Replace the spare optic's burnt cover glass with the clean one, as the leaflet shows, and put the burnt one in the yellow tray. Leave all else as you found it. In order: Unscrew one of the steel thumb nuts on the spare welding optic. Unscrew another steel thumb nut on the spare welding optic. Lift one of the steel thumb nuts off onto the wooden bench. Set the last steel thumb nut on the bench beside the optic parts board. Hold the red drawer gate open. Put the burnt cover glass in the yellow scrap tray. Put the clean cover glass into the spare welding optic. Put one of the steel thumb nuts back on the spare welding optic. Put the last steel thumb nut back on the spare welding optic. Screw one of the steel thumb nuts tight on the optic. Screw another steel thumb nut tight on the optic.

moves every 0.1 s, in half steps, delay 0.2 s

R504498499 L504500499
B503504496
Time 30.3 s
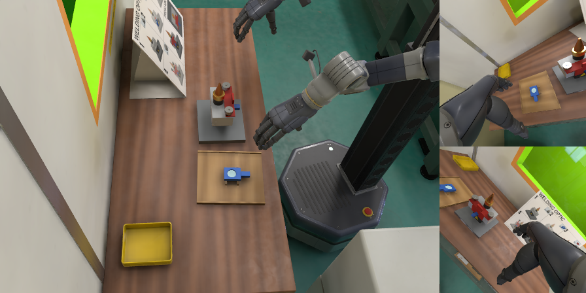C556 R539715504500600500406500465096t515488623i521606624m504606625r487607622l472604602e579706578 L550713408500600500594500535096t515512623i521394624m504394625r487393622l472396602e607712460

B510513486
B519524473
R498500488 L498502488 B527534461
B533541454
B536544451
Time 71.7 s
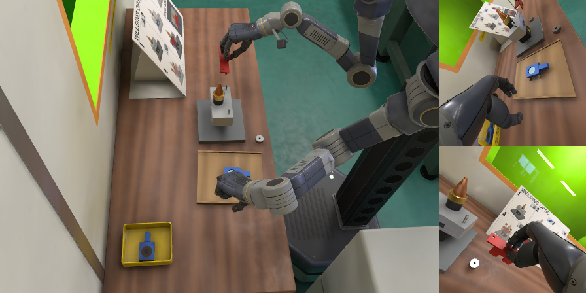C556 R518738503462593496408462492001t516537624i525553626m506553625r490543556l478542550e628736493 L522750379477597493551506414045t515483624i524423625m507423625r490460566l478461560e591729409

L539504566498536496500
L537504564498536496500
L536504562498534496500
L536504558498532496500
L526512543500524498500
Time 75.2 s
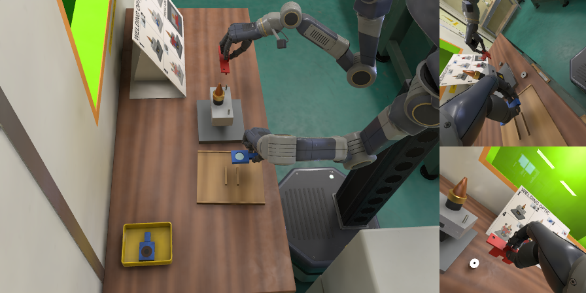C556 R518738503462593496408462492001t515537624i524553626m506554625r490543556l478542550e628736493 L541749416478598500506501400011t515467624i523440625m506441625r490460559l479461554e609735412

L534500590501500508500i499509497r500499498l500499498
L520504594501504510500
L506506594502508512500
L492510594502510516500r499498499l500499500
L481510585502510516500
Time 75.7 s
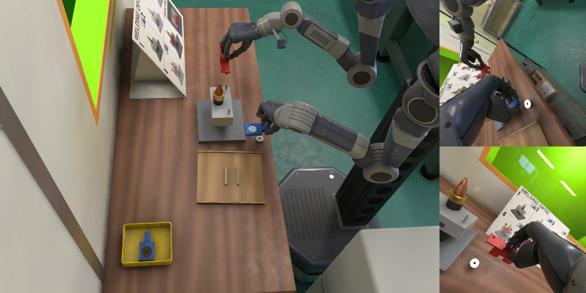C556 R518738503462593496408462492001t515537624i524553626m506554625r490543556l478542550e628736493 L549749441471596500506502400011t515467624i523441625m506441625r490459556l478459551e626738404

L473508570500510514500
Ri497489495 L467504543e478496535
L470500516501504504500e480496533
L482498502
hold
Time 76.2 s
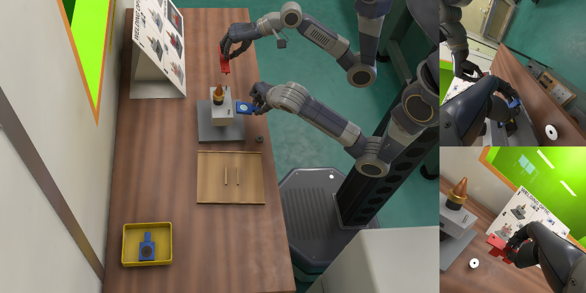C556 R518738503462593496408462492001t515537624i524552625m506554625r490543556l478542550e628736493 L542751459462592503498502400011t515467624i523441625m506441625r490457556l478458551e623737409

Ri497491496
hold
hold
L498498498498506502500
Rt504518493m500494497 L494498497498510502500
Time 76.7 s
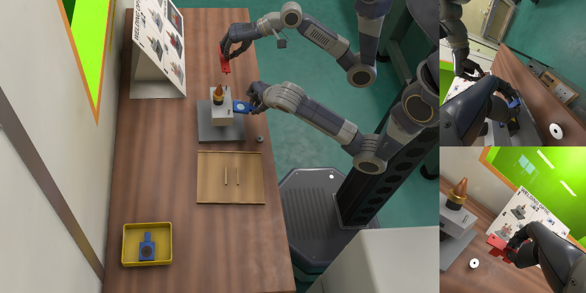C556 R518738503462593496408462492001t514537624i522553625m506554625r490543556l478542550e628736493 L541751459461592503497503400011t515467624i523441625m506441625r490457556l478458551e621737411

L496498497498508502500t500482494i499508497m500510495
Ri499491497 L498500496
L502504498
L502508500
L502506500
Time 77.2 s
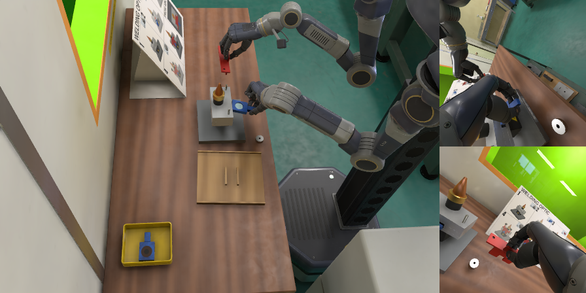C556 R518738503462593496408462492001t515537624i523553625m507554625r490543556l478542550e628736493 L539751459460592504492501400011t515467624i524441625m507441625r490457556l478458551e619737412

L502500498
L501498492
L500496488500500498500
L499496492
L498496498499498496500
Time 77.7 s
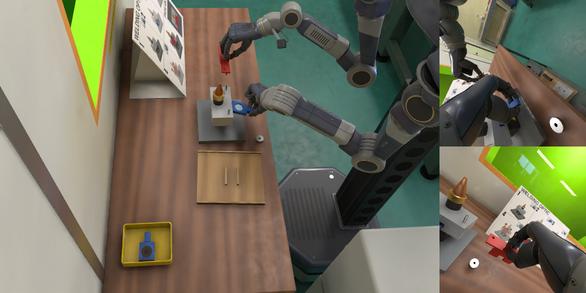C556 R518738503462593496408462492001t515537624i524553626m507554625r490543556l478542550e628736493 L539752458460592504492501400011t515467624i524441625m507441625r490457556l478458551e620737412

L496494502501494492500
L495490507500488486500
L493488509500488486500
L493488509500490488500
L497492504499492492500
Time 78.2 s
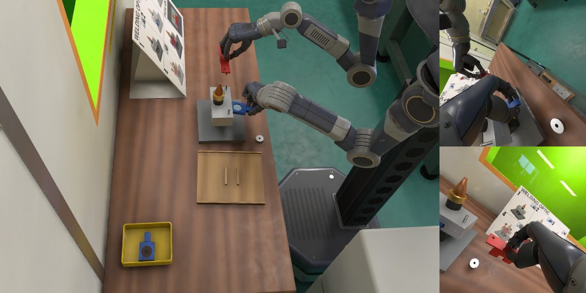C556 R518738503462593496408462492001t515537624i524553626m507554625r490543556l478542550e628736493 L538751458468595502498502400011t515467624i524441625m507441625r490457556l478458551e617736415

hold
hold
hold
L490498501502498498500
L476496501501496496500
L468496500
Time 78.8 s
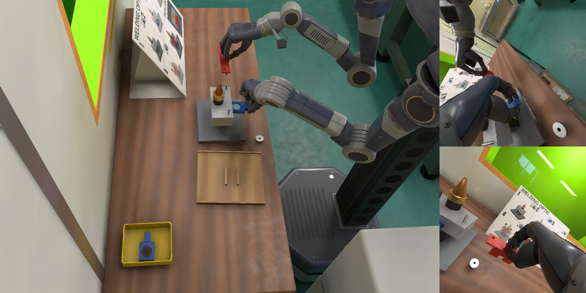C556 R518738503462593496408462492001t515537624i524553626m507554625r490543556l478542550e628736493 L537750459472596501502501400011t515467624i524441625m507441625r490457556l478458551e614735418

L467498498
L473498497t501482494m499511495
Rt502517494i498490496 L477498497
L481498496
L483498496e488490514
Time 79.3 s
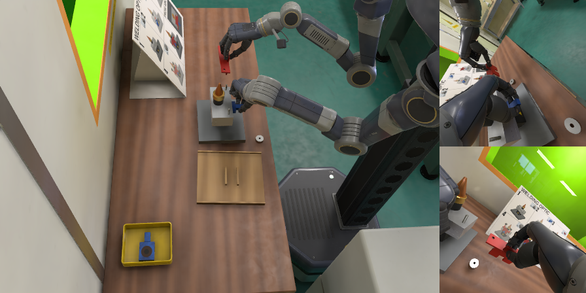C556 R518738503462593496408462492001t515537624i524553626m507554625r490543556l478542550e628736493 L529749459475597501504502400011t515467624i524441625m507441625r490457556l478458551e607732422

hold
hold
hold
hold
L498500498500498500500t500491498i499504499m499506498
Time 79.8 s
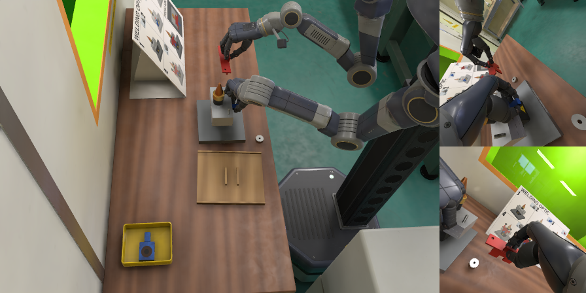C556 R519738503462593496408462492001t515537624i524552625m507554625r490543556l478542550e628736493 L526749459474597501504502400011t516467624i524440625m507441625r490457556l478458551e605730424

L500500498t499500500i500501500m500501500
Lt500501500i500498500m500499500
Lt500502500i500497500m500497500
Lt500503500i500496500m500496500
Lt500508500i500493500m500490500r500501502l500501501
Lt499515500i500485500m500481499r501503503l501502505
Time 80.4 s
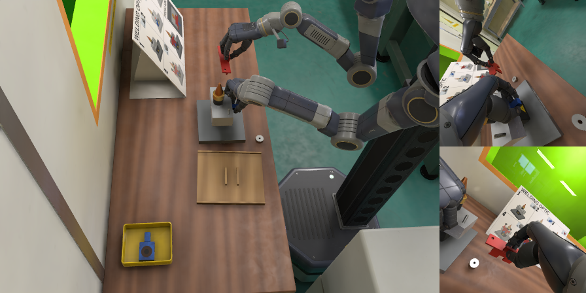C556 R518738503462593496408462492001t515537624i524552625m507554625r490543556l478542550e628736493 L525749459475597500505502400015t516469625i524438625m507439626r490457556l478458551e605730424

Rt503518493 Lt499515500i500485500m499477498r500501505l500501503
Lm499481498r500501503l501502505
Lm499488499r500500502l501501504
Lr500500502
Lm499499500r500500502l500500502
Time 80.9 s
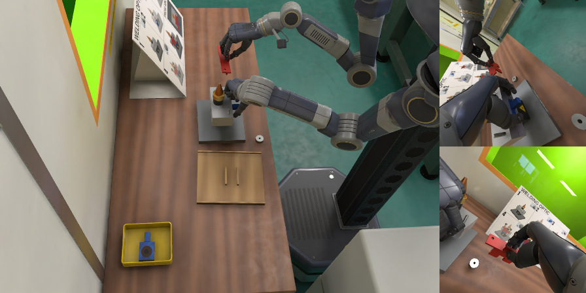C556 R518738503462593496408462492001t515537624i524552626m507554625r490543556l478542550e628736493 L525749459475597500505502400052t515485625i524421626m506415624r490459560l478460555e605730424

Lm499503501r500500502
L506498499m500505501r500500502l500500501
L512488498500498498500m500506501r500500502
L522468497499494494500m500506501r500500502
R505492495500500498500 L527460476499486492500m501505501
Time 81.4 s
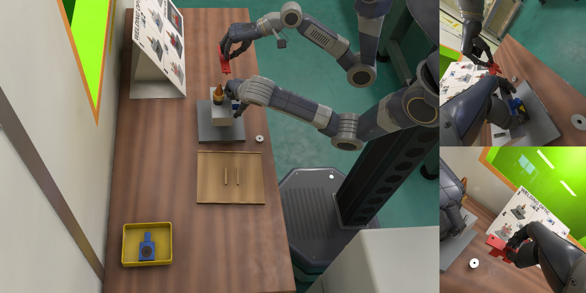C556 R518738503462593496408462492001t515537624i524552626m507554626r490543556l478542550e628736493 L526749459475597500505502400055t515487625i524420626m506414625r490459564l478461559e605730424

R511482491499502494500 L528470440501480492500
R516472480500506488500 L525484412505476491500
R520462467500508482500 L521494398505472491500
R522460455500508482500 L519504411506472487500
R523468443500506484500 L518514439508472483500
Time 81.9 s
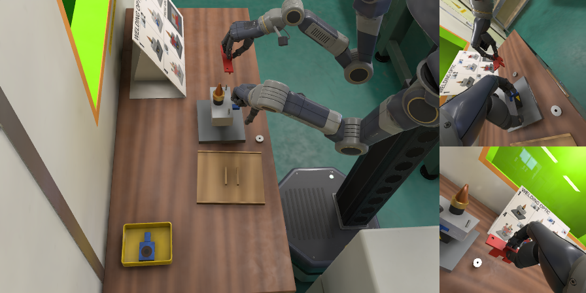C556 R521734500469595497405469494001t515537624i524552626m507554626r490543556l478542550e626737497 L533742445482598499522503403052t515487625i524420626m507420626r490459565l478461559e607732421

R517480431498504488500 L520522469509474479500e516506496
R511492426 L523528491511476476500
R508502424t504518494e453492528 L523532507513478474500
R508504422 L524534515513478472500
R508504422 L523532519511478474500
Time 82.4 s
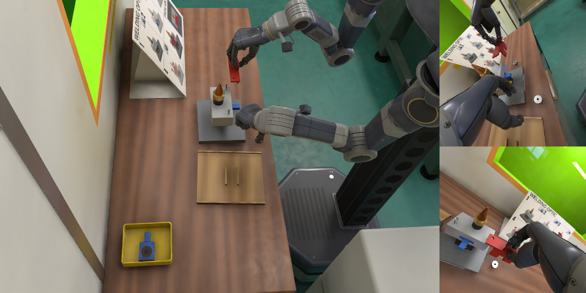C556 R525728482479598498402479499001t515537624i524552626m507554626r490543556l478542550e611737516 L539747434500600505546505412052t515487625i524420626m507420626r490459565l478461559e612734417

R506504425 L521532521511478476500
R499504434 L519528520511482478500
R489506449 L516522512508486483500
R483506466 L511512507505492489500
R483506478 L504504503
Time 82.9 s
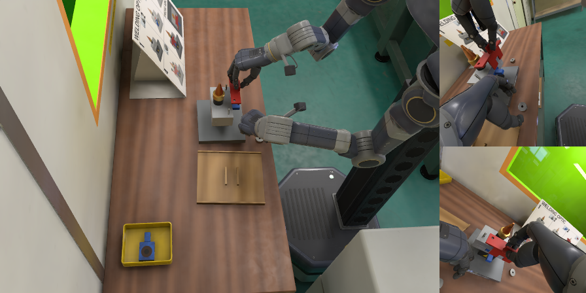C556 R526730463479598498402478498001t516537624i524552626m507554626r490543556l478542550e596734518 L545756439521596518563500422052t515487625i524420626m507420626r490459565l478461559e618736414

R488502487 L502500502
R496500497
hold
hold
hold
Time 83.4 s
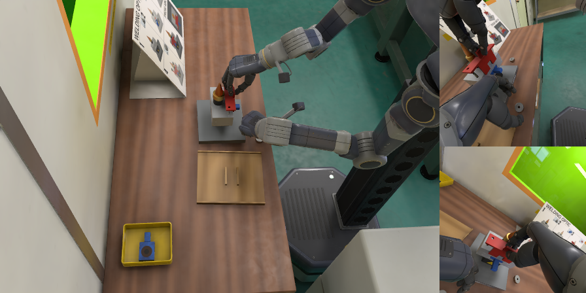C556 R522731459479598497402479498001t515537624i524552626m507554626r490543556l478542550e590732517 L545757440524595520565500424052t515487625i524420626m507420626r490459565l478461559e619736414

hold
R502502500502500498500
R502504502
R502504502
hold
R502504500
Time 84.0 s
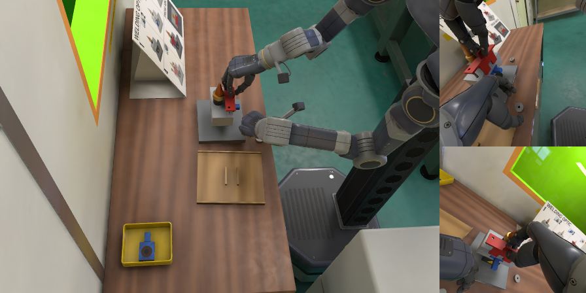C556 R522732459480598498402480498001t515537624i524552626m507554626r490543556l478542550e589731517 L545757440524595520565500424052t515487625i524420626m507420626r490459565l478461559e619736414

R502508500
R502508500
R502506500500500500500
hold
hold
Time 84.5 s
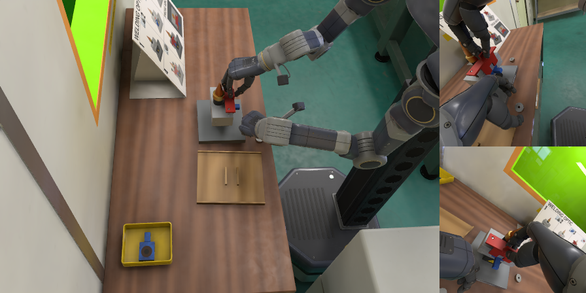C556 R522734459480598498402480498001t516537624i524552626m507554626r490543556l478542550e591732517 L545757440524595520565500424052t515487625i524420626m507420626r490459565l478461559e619736414

hold
R502504500501498504500
R502508500501498508500
R504508499501496508500e527508505
R502508500499496510500e531508504
R502508500499496510500e538510499
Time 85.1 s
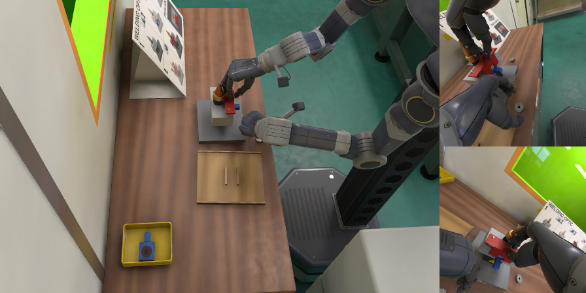C556 R522735459478597498403477497001t516537624i524552626m507554626r490543556l478542550e595733517 L545757440524595520565500424052t515487625i524420626m507420626r490459565l478461559e619736414

R504508499499496508500
R504508499501496508500
R504508499501496510500
R504508499499496510500
R504506499499498508500
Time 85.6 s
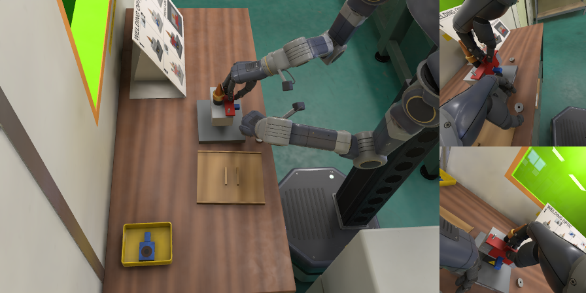C556 R522738459470595497405470494001t516537624i524553626m507554625r490543556l478542550e605736516 L545757440524595520565500424052t515487625i524420626m507420626r490459565l478461559e619736414

hold
R502500500500498502500
R500500500
hold
Rt502514495i497492497m500495498
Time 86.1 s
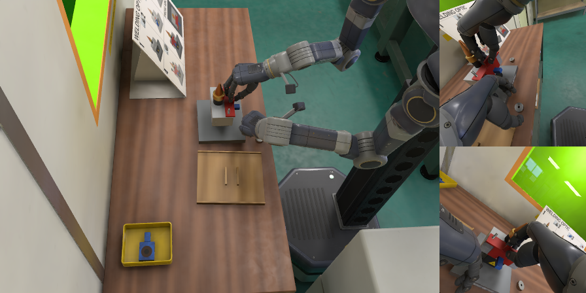C556 R523739459465593496407464491001t516537624i524553626m507554626r490543556l478542550e615737511 L546757440524595520565500424052t515487625i524420626m507420626r490459565l478461559e619736414

R502500500t501505498i499497499m500498499
R504500499t500499500i500501500m500501500
R506498501t500498500i501502500m500502500
R508496501t500497500i500503499m500503499
R510486501t500496500i500504499m500504499
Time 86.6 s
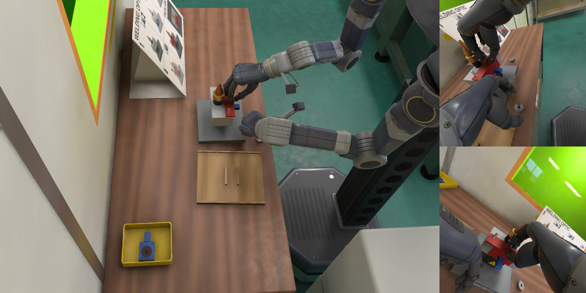C556 R523739459465593496407464491004t516536624i524555626m507555626r490543556l478542550e616738511 L545757440524595520565500424052t515487625i524420626m507420626r490459565l478461559e619736414

R512476500t500489500i501514499m500513499r500498503l500498503
R514464500t499482500i500522499m500523499r500497504
R515456506502500498500t499482500i499522499m499522499r500498506l501498506
R515460534505492491500i499512500m499511500l501499503
R512470561506480485500t500495500i499503501r500500502e489496524
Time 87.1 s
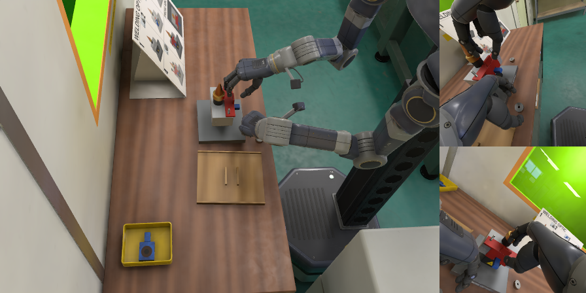C556 R525733459464593497407464491038t515521624i525574625m507575625r490541559l478540553e613737513 L546757440524595520565500424052t515487625i524420626m507420626r490459565l478461559e619736414

R505478568504474481500r500500502l500500502e486492534
R498486563500472482500r500500502e474486546
R490496550495472480500i500499500r500500502e468482551
R485502542493472479500r500500502l500500502
R483504537491472479500r500500502
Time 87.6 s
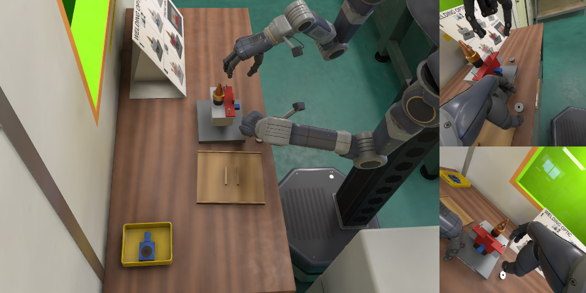C556 R527727474479598493407478471053t515513624i524581626m506581625r490540564l478539558e606735521 L546757440524595520565500424052t515487625i524420626m507420626r490459565l478461559e619736414

R484504534489472479500
R484504534489472481500
R482508535489472481500
R482516535489472479500
R482528533489474481500
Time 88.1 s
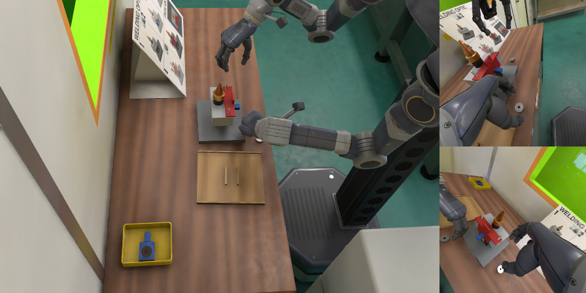C556 R522728484502598483415492448053t515513624i524580626m506581625r490540566l478539559e597729534 L545757440524595520565500424052t515487625i524420626m507420626r490459565l478461559e619736414

R486554528492478485500
R491578521494482487500
R497590510
R500590502e526518483
R502572498
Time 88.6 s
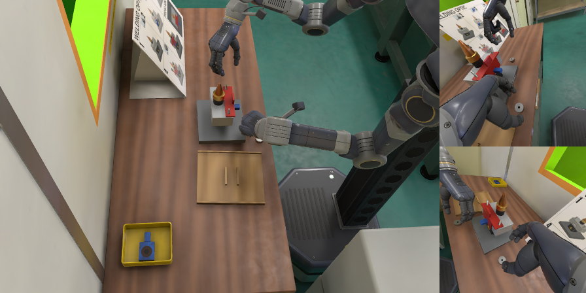C556 R518743492521595478427500432053t515513624i524580626m506581625r490540566l478539559e593725538 L545757440524595520565500424052t515487625i524420626m507420626r490459565l478461559e619736414

R504550498
R504526498
hold
R502498500500500500500
hold
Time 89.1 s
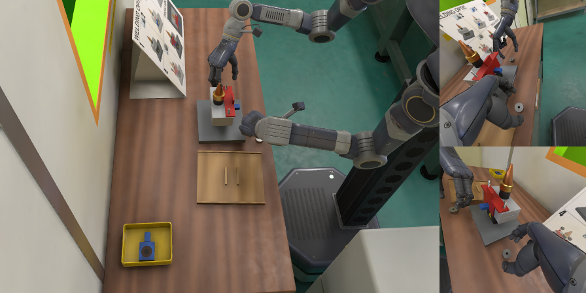C556 R519757492521595478427500432053t515513624i524580626m506581625r490540566l478539559e598729534 L545757440524595520565500424052t515487625i524420626m507420626r490459565l478461559e619736413

R502500500t500504500i500495500m500496500 L502502500t500497500i500505500m500505500
R502510498t500512500i500488500m500488500 L504512499t500489500i500512500m500513500
R504522498t500512500i500488500 L506524501t500489500i500512500m500513500
R504528498t500511500i500487500m500488500 L506530501502500502500t500489500i499513500m500513500
R504530498t500510500i500494500m500489500 L504530499t500489500i499506500m500506500
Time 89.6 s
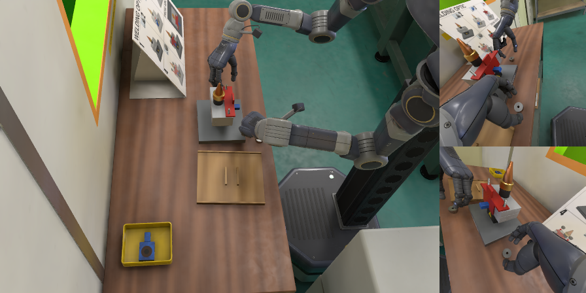C556 R518759492521595478427500432037t515520625i524572626m506573625r490540566l478539559e599729534 L546759440524595520565499424038t515481625i524428626m507428626r490459565l478461559e620736413

R504528498t500503500i500493500m500495500 L502528498t500495500i500506500m500506500
R502522500t500504500m500496500 L502522500t500495500m500502500
R502512500500498500500t500502499i500498499m500499499 L502514500t500497499i500502499m500503499
Rt501509498i499496498m500497499r500500498l501500499 Lt501491497i499504498m500504498r500500499l500500499
Rt501512497i499494498m500496499r500500497l501500497 Lt501485495i498507498m499506497r500500497l501500497
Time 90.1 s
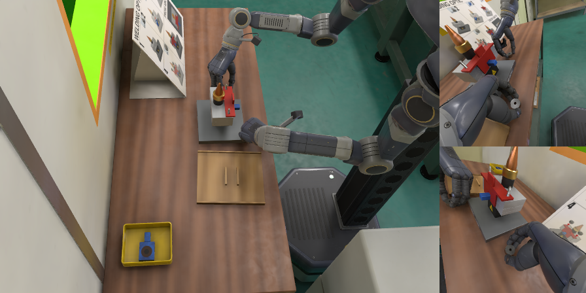C556 R519766492521595477427500431019t515529625i524563626m506562625r490540566l478539559e600730532 L546766441523595521565501424019t515471625i524437626m507438626r490459565l478461559e623737410

Rt501510497i499494498r500500497 Lt501485495
Rt501510497r500500497l501500497 Lt501485496i499508498m500506498r500500497l501499497
Rt501509497r500500497 Lr500500497l501500498
Rr500500497l500500498 Ll500500498
R502496498r500500497l500500498 L502496500r500500497l500500498
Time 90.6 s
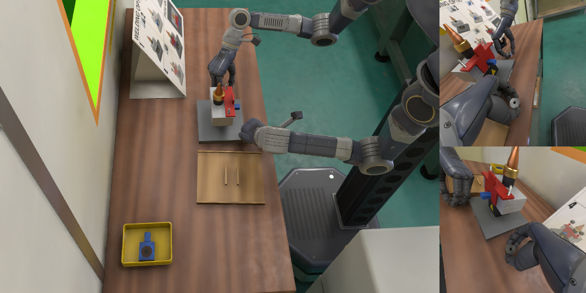C556 R519767492522595478428500431017t515530624i524563625m506562625r490540562l479540556e600730532 L546767441523595520565501424017t515470624i524438626m506438625r490459562l479460556e623737410

R502478498l500500498 L502478500
R502454500r500501497l500501498 L502454500m499507497r500499497l500499498
R502428500 L502428500
R502410500e477480527 L502412500e463488541
R502402500m500497498r499501499l500501499e470474532 L502404498r499499499l500499498
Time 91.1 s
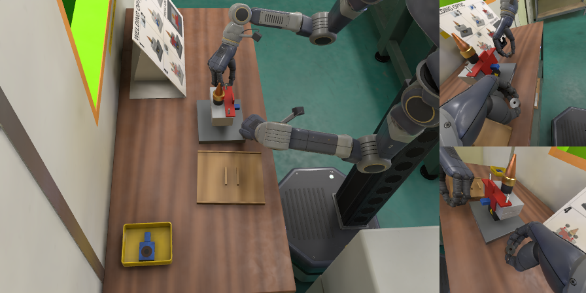C556 R519760492522595478428500431017t515530624i524563625m506562625r490541558l479540553e599730533 L546760441523595520565501424017t515470624i524438626m506438625r490459558l479460553e622737411

R502404498500502500500e465474529 L500404500500498498500
R500410486500510500500e468478518 L488412502500486498500
R501422474500518500500r500501499e473484510 L478426503500476500500
R501448464500526500500 L472450502500470500500
R501472458500532500500 L470472502500468500500
